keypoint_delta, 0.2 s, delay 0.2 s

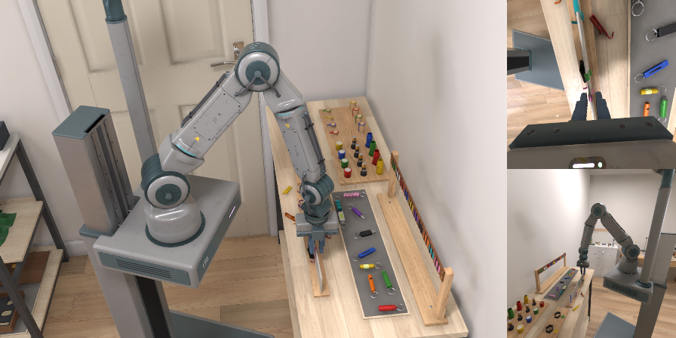R 93 1144 1066, -1 100 0, 100 1 1, 15. Base. Camera 1218, -5 62 78, 100 7 0

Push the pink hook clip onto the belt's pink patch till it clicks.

R499500500508499501492499501 B500500500
